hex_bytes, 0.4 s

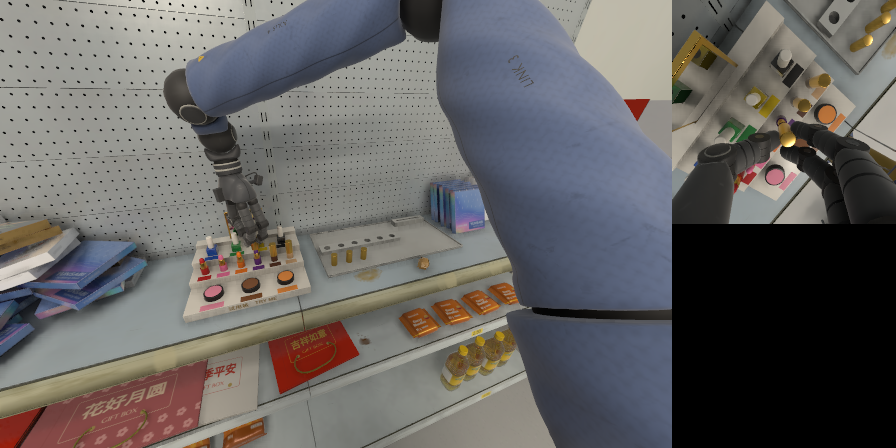R -234 323 521, 11 99 -4, 80 -12 -59, 4, tips 0 -15 176, 15 17 179, -15 6 175. Base. Head -18 28. Camera 451, 0 47 88, 100 0 0

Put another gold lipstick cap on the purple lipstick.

7FC7EE8AA812816803FFF800800800800800800800800800800800800800800
